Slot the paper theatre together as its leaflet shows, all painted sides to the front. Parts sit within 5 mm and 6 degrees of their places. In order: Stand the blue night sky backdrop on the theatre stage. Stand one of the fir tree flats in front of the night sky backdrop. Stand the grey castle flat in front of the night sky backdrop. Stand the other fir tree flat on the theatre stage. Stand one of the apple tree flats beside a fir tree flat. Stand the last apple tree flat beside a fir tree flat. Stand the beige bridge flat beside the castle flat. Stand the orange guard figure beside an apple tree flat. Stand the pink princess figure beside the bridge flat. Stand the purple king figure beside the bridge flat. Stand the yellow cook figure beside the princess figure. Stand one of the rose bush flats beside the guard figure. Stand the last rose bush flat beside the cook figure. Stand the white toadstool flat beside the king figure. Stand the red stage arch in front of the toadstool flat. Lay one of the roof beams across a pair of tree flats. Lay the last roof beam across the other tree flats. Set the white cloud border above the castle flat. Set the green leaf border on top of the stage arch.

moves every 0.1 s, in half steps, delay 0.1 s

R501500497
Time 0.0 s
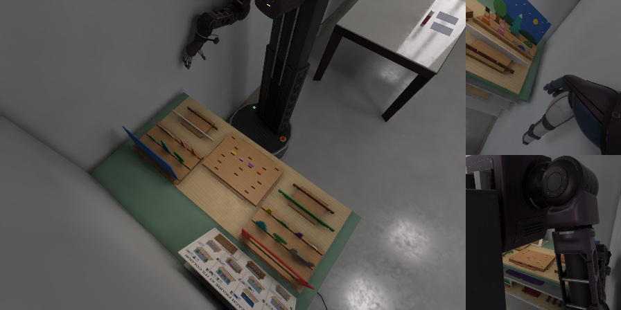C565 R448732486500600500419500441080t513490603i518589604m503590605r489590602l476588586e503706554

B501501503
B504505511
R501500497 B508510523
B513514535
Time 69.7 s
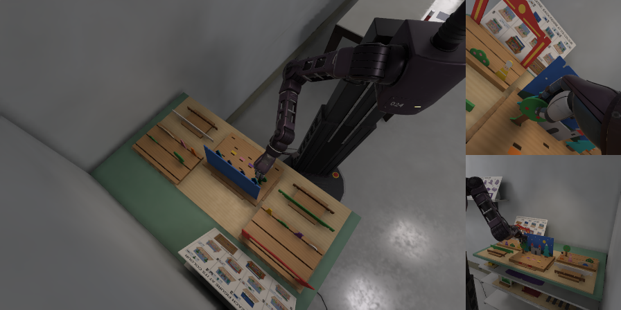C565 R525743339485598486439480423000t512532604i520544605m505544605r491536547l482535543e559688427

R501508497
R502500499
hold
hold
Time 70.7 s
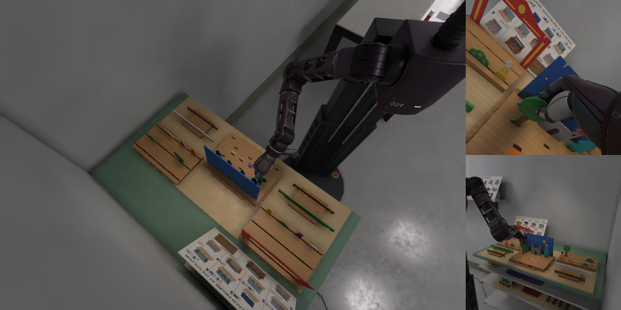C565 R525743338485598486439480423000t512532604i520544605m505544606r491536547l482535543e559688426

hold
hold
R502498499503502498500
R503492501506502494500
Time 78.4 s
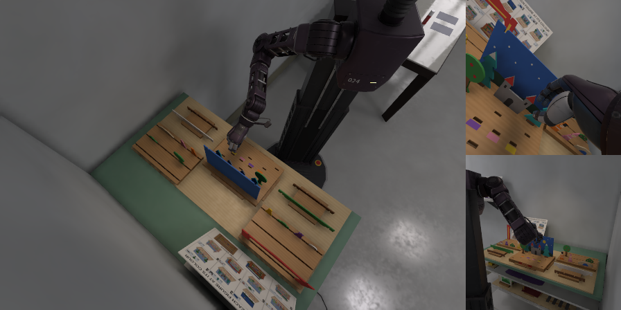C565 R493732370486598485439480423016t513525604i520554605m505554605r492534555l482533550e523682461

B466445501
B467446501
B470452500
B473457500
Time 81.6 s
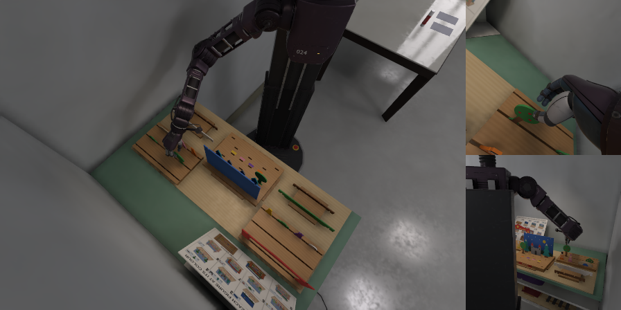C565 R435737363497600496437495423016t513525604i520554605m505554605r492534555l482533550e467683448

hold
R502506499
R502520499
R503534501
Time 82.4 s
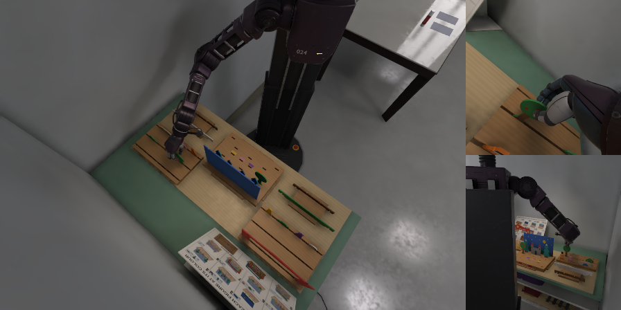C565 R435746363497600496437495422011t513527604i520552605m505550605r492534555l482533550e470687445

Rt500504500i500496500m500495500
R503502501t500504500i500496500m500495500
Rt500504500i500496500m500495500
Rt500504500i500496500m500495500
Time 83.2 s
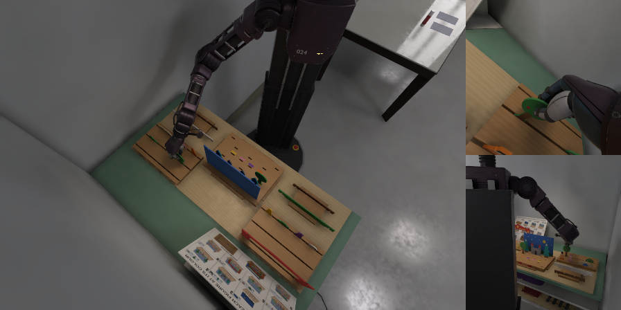C565 R435747363497600496437495423002t513530605i520544606m506545605r492534555l482533550e471687445

Rt501516495i499498498m499493498l501500498
Rt501514495i499496498r500500498
R502494499t501512496m500492497r500500498l501500498
R502478499m500492496r500500498l500500498
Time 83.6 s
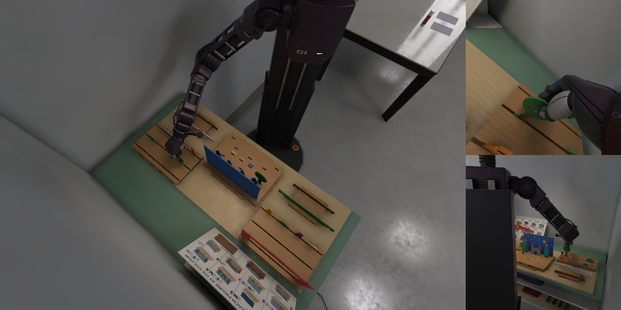C565 R435747363497600496437495422000t513533604i520545605m505544606r492534553l483533548e471687445

R502456499i498495498r500500498l500500498
R504434502e473468517
R506418503r500500498l500500498
R517412509
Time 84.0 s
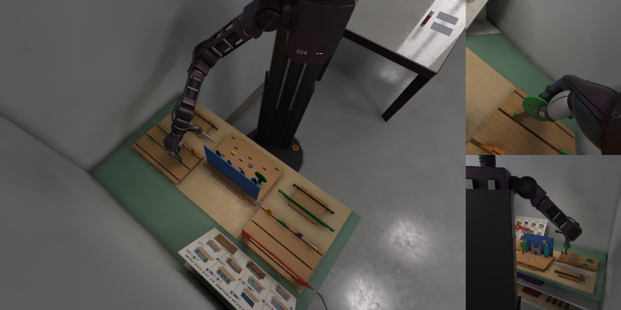C565 R435735363496600496437495423000t513532604i519545605m506544605r492534551l482533546e466682449

R530414513
R553426525498500501500r500501498l500501498
R575442536
R593466542499500503500
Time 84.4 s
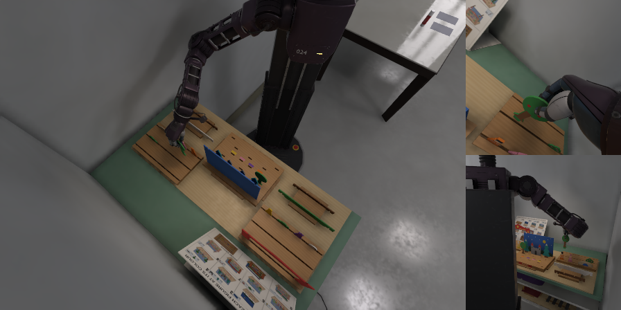C565 R445720368496600495437493423000t513532604i519545605m506544605r492535548l482534543e465678456

R602490541499500503500
R607516534497500502500r500501499l500501499
R606532525
R601546516498500501500
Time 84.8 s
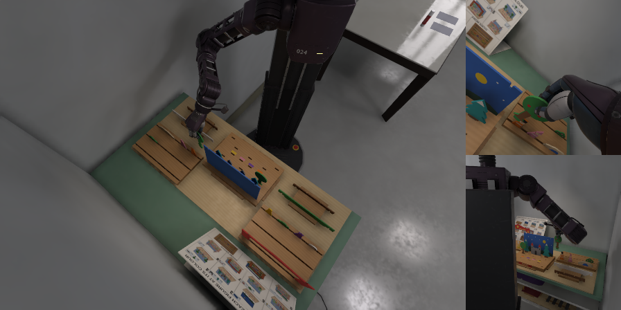C565 R465721375494600493437491423000t513532604i519545605m506544605r492535547l482535542e473685464

R598554511498500501500
R585554505497500502500e557542507
R569550500e548534503
R551544496t500512496i500496499m499492496
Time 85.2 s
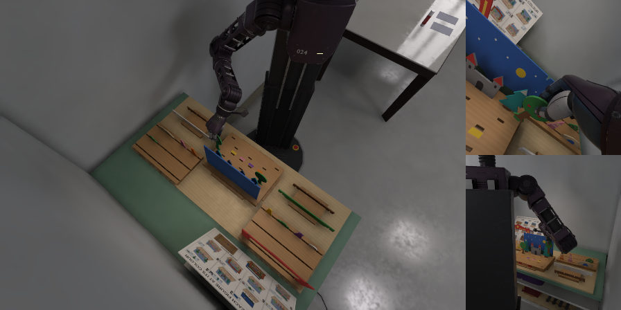C565 R481732377493599491437488423000t513532604i519545605m506543605r492536547l482535542e485694465

R535538492500498500500
R515532487
R503526485
R498516488
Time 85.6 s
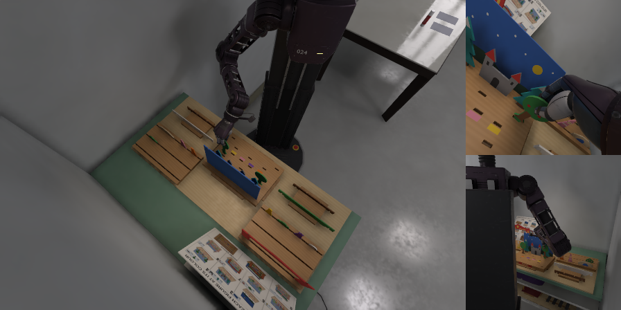C565 R485738374493599491438488423000t513532605i520546605m506543605r492536547l482535542e489697463

hold
hold
hold
R502502499499492503500
R501504497502486503500
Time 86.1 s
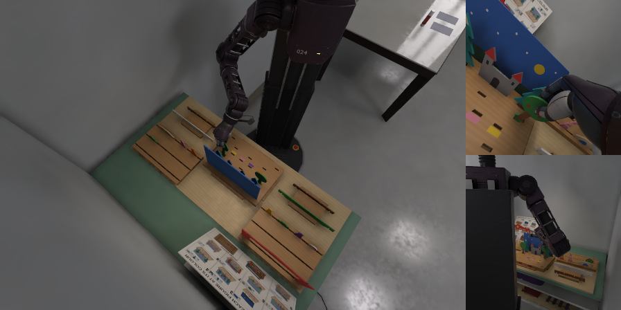C565 R485739374493599491438488422000t513532605i520546605m506543605r492536547l482535542e489697463

R499504498502484503500
R499502498501484502500
R502502499501490502500
hold
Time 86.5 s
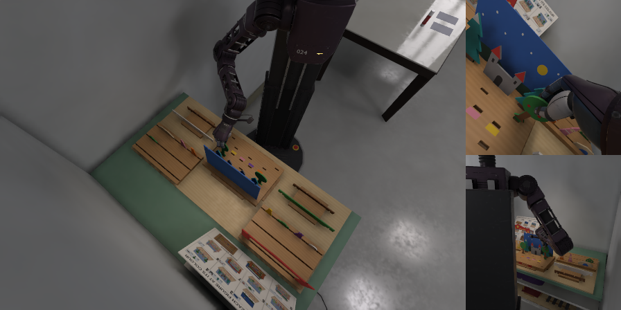C565 R485740374492599491446488417000t513532605i520546605m506543605r492536547l482535542e486695464

hold
hold
hold
hold
R502502499m498491495
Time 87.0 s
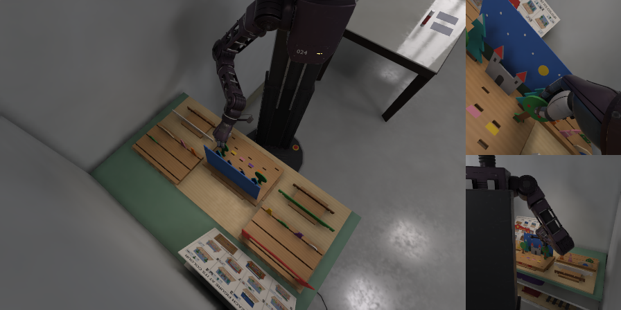C565 R485740374491599491448488416000t513532605i520546605m506543605r492536547l482535542e485695463

R502504499
R502506499
R502506499
R501506497498500504500
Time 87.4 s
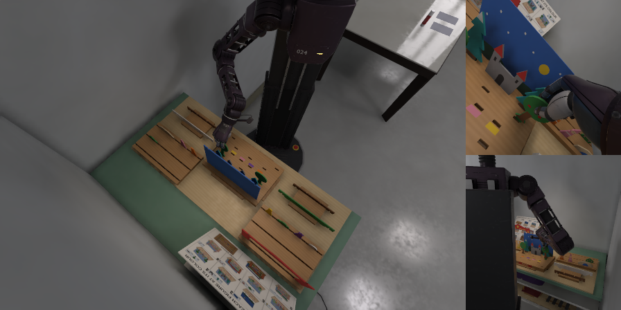C565 R485741374491599491448488416000t513532605i520546605m504542605r492536547l482535542e486695463

R501508497496500505500
R503500501500500500500
R503500501502500499500
hold
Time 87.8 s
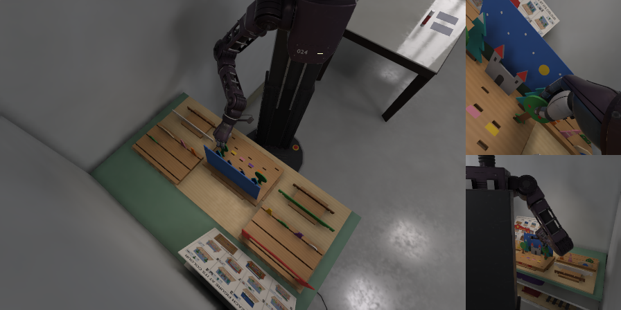C565 R485741374490599490448486416000t513532605i520546605m504542605r492536547l482535542e486695464

Rt499512496m501493496
hold
hold
R503498501
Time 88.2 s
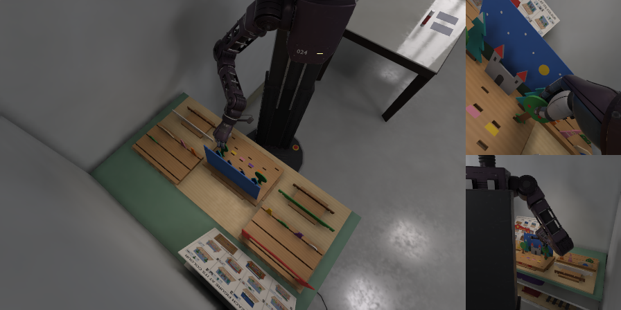C565 R485741374490599490448486416000t513532605i520546605m506542605r492536547l482535542e486695464

R504494502
R503494501
hold
hold
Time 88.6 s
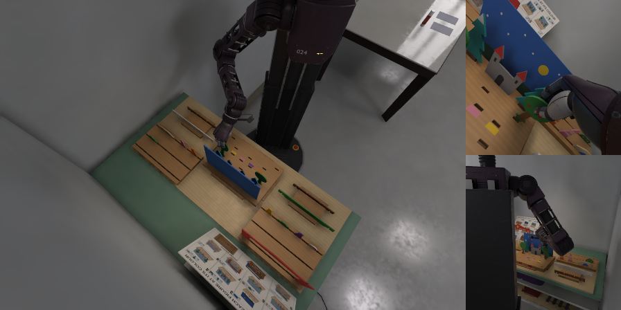C565 R485740374490599490448486416000t513532605i520545605m506542605r492536547l482535542e486695464

hold
R503502501500494496500
R504502502499490494500
hold
R503500501
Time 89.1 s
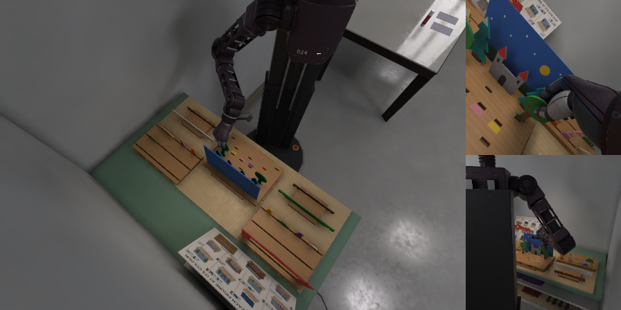C565 R485741374493599489451487414000t513532605i520545605m506542605r492536547l482535542e484693465

hold
hold
hold
R502502499498500501500
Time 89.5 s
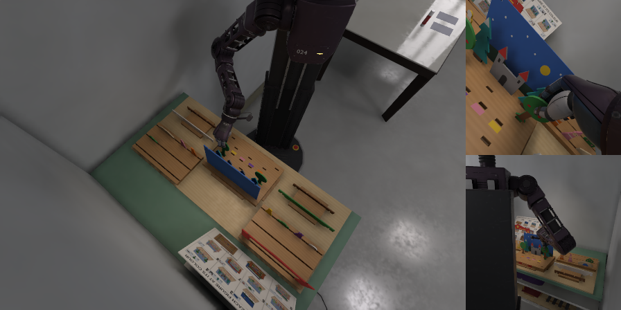C565 R485741374493599489451487414000t513532605i520545605m506542605r492536547l482535542e484693465

R502504499
R502506499
R501508497498500501500
R500506496498500504500
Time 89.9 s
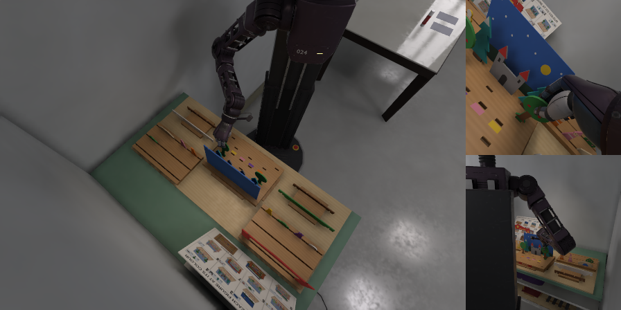C565 R485742374493599488451486414000t513532605i520545605m506542605r492536547l482535542e485694466

R499506494496500505500
R498506492494500506500
R496508493493500504500
R497508495493500504500
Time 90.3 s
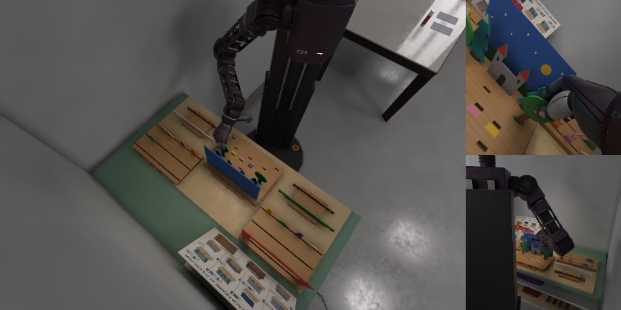C565 R484743373490598484452481414000t513532605i520546605m506543605r492536547l482535542e487695466

R498508497496500505500
R501508497
R502506499
R502504499
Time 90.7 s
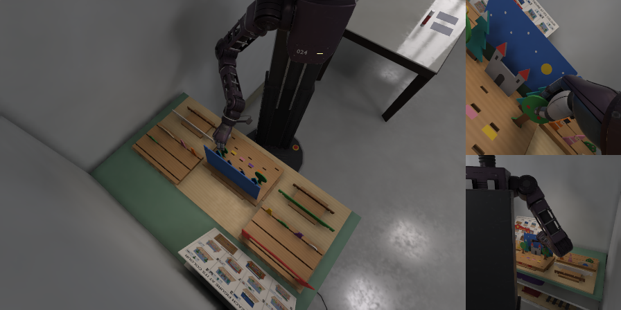C565 R484744373488598482452479415000t513532605i520546605m506543605r492536547l482535542e489695466

hold
R502500499
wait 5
R501500497t499509497i499497499m499494497
Rt500503499i500499500m499498499
R501500497501500497500t500499500i500501500m500501500
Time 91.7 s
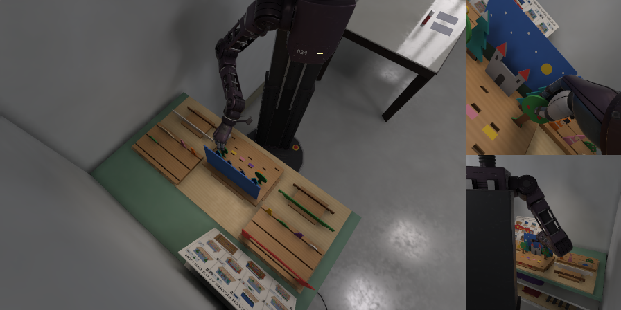C565 R484744373488598482452479415000t513532605i520546606m506543605r492536547l482535542e488695466

R502498499t500497500i500503500m500503500
R502496499500500500500t500495500i500505500m501505500
R503492501t499494500i500506500m500509500r500500501l501498502
R503476501t499497500i500503500m499506500r500498505l500498505
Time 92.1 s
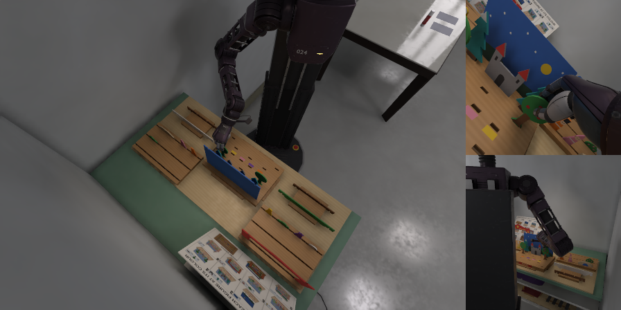C565 R484744373489598482452479415010t513527605i520551606m507549605r492536547l482535543e488695466

R501456502t499497500i500503500m499505500r500500504l500499503
R494434506r500499503l500500505
R482426513502502499500r500500502
R449452524503504498500
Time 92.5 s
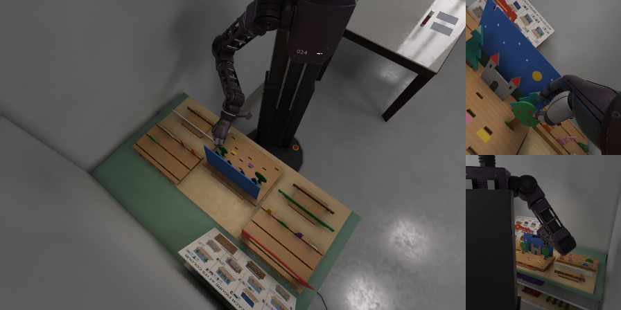C565 R482732374489598483452479415016t512525605i520554606m506554605r492534552l482533548e483691468

R419490536505506497500r500500502
R402518542505506497500l500500501e452438534
R402528542504506495500r500500502
R403534539504508495500
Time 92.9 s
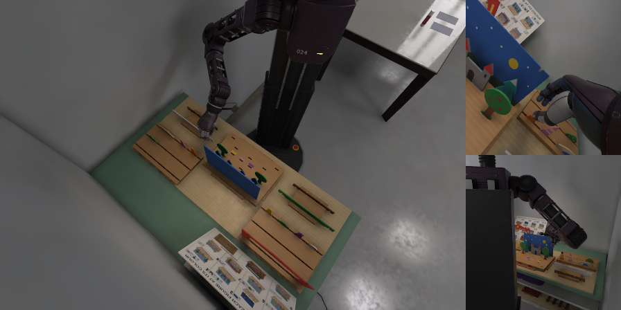C565 R464733382491599486448484416017t512524605i520554606m506554605r492534554l482533550e474680474

R404536541505508497500
R404536541505506497500
R404536541505506497500
R403536539505508497500
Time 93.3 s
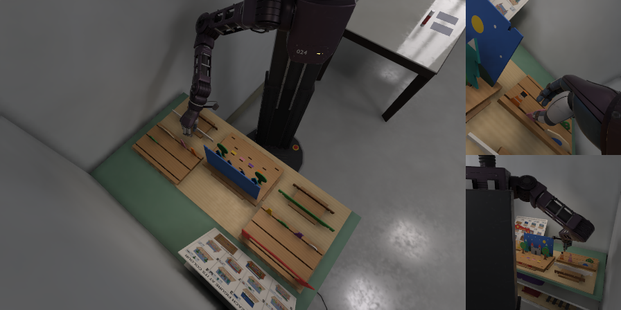C565 R445741391494599490444488418017t512524605i520554606m506554605r492534555l482533550e469672475

R403536539505508497500
R404536538505506497500
R407536539505506497500
R416532534503506498500
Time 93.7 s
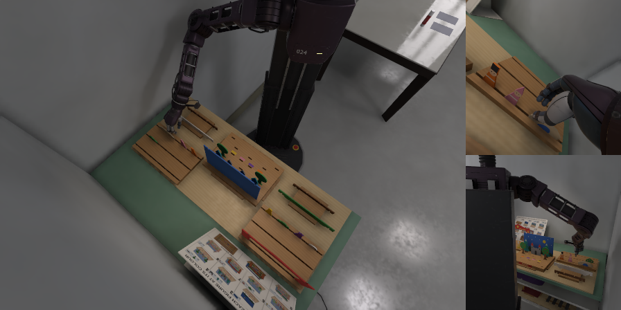C565 R425748399496600493440493420017t512524605i520554606m506554605r492534555l482533550e462666469

R427528530504506500500
R446524522
R467518514503502501500
R485510506
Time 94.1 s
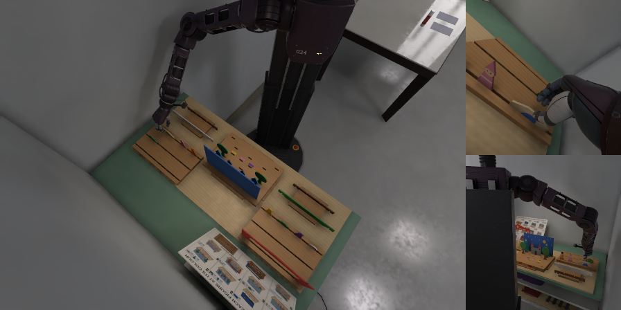C565 R413754404497600495438494422017t512524605i520554606m506554605r492534555l482533550e457663461

R497502502
hold
hold
hold
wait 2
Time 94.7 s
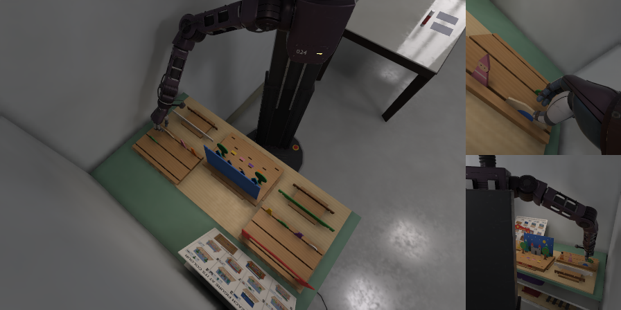C565 R412754404497600496438494422017t512524605i520554606m506554605r492534555l482533550e457663460

R506498499
hold
hold
hold
R503518501500502500500
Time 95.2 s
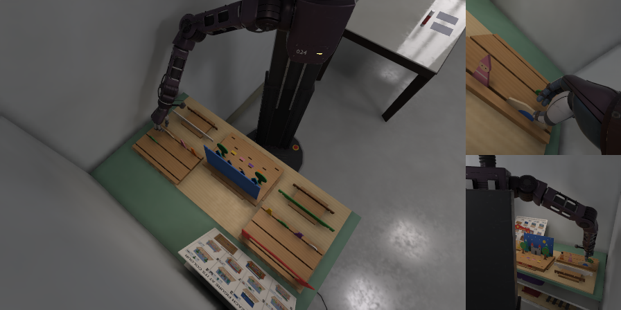C565 R412754404497600496438495422017t512524605i520554606m506554605r492534555l482533550e457664460

R503536501t500506500i500494500m500494500
R503540501
R502528499t500506500i500494500m500494500
R502516499t500506500i500493500m500494500
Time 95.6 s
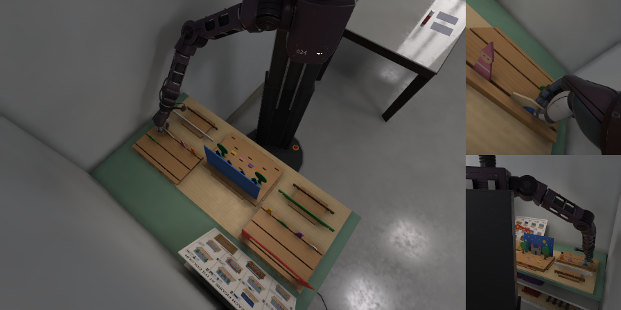C565 R412761404497600496437495423006t512530605i520548606m506548606r492534555l482533550e459669456

Rt500506500i500494500m500494500
Rt500506499i499495499
Rt501506497m499498498
Rt501511496i498496498m499496497r500500498l501500498
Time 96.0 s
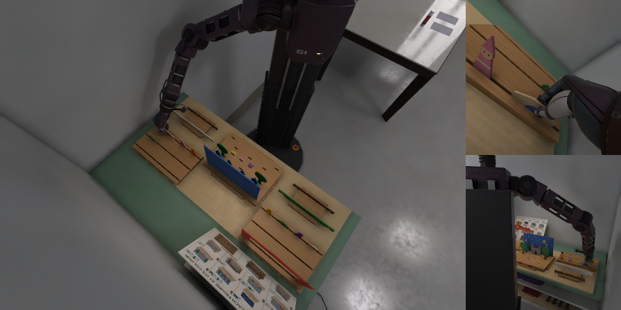C565 R412762404497600496437495423001t512532605i520545606m506545606r492534555l482533550e459669455

Rt502514494i498494497m499495496
Rt502513495r500500498
Rt502513495i499493497m499494497r500500498l500500498
Rr500500498
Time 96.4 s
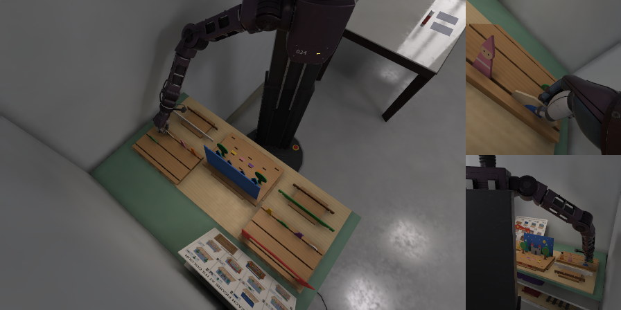C565 R412762404497600496437495423000t512533604i520545606m505545605r492534552l482533547e459669455

Rr499500498l500500498
hold
R504486500r500500498l500500498
R504468500
R525458495
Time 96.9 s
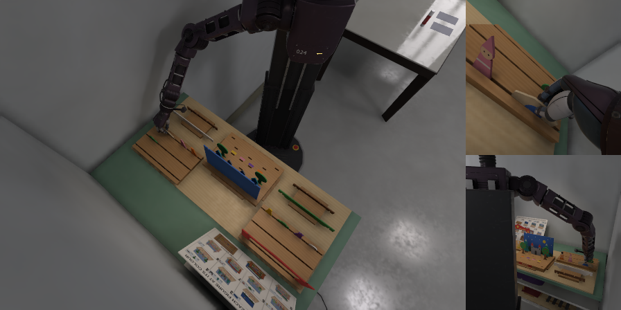C565 R412760404497600496437495423000t512533604i521544605m505545605r492534550l482533545e458668457

R554456490r500501498l500501498e513488559
R582462486498498501500
R599472483497498502500
R608480480497500502500
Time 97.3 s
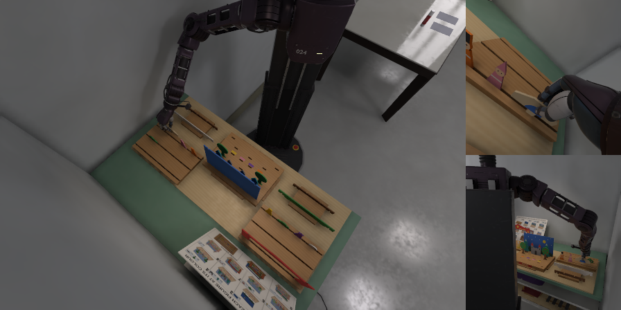C565 R423753402496600495437494422000t512533604i521544605m504545605r492535548l482534543e464668470

R612484478497500502500t501513496r499501499l500501499
R612484478497500502500
R610486479497500502500
R609486477497500502500
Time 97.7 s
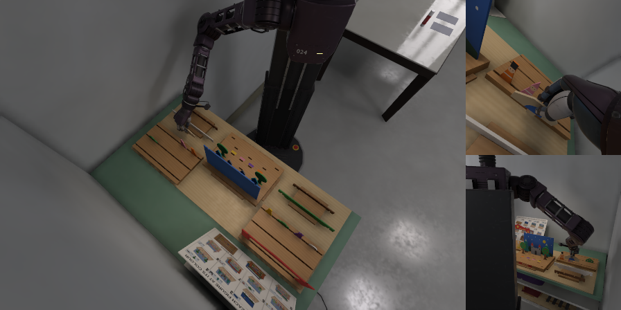C565 R445749398494600493437491423000t512533605i521544605m504545605r491536547l481535542e477678479

R609486477497500502500e559542515
R611486476497500502500e560542509
R609488473497500502500e563544501
R609492466497500502500
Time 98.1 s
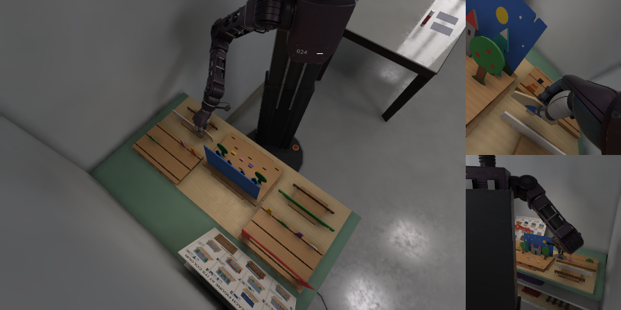C565 R466746394492599490437488423000t512533605i521544605m504545605r491536547l481535542e490688481

R605496459497500502500
R603502451497498502500
R596508443497498502500
R593512436e568548445
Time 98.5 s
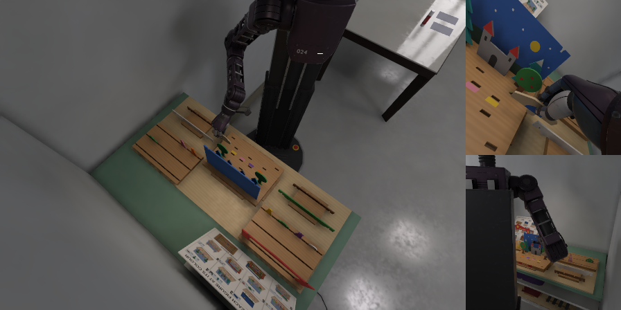C565 R487746386491599488438485423000t512533605i521544605m504545605r491536547l481535542e505698475

R589514434497500502500e555542439
R581516431e534534435
R566518433497500502500e516526431
R546518439e503520436
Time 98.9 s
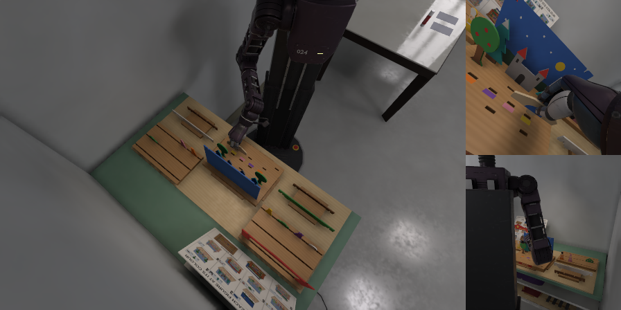C565 R504749373489598486438482424000t512533605i521544605m504545605r491536547l481535542e513706462

R530516448e491514443
R514516455e486508451
R499516457e490504458
R490514462e495504464
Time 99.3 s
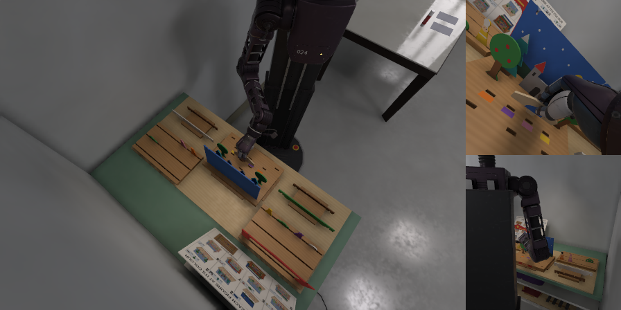C565 R508752362489598485438482424000t512533605i521544605m504545605r491536547l481535542e512708452

R488512470498500501500e495504471
R491508480
R495504491
hold
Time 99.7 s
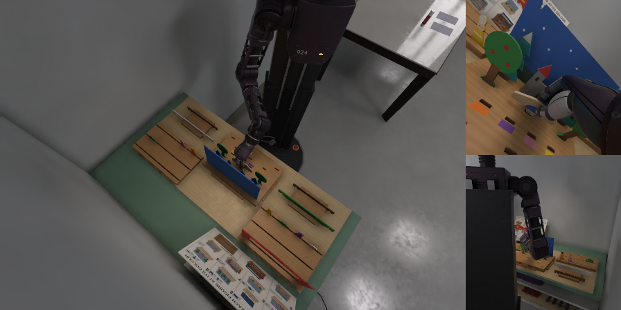C565 R506754357488598485438481424000t512533605i521544605m504545605r491536547l481535542e511708448

hold
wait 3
R500502500
hold
hold
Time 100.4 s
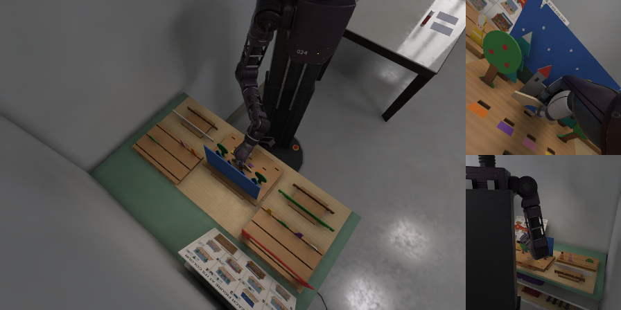C565 R506755357488598485438481424000t512533605i521544605m504545605r491536547l481535542e511708448

hold
R502502499
R500506500
R500510500
R500510500
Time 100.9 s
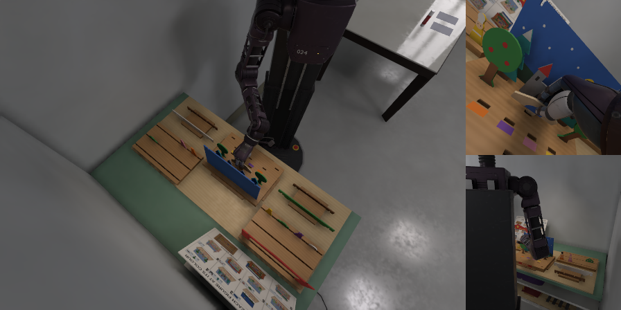C565 R505756357488598485438481424000t512533605i521544605m504545605r491536547l481535542e511708448

R501508497498500501500
R501506497498502504500
R502508496495504507500
R502508496493506508500e510502497
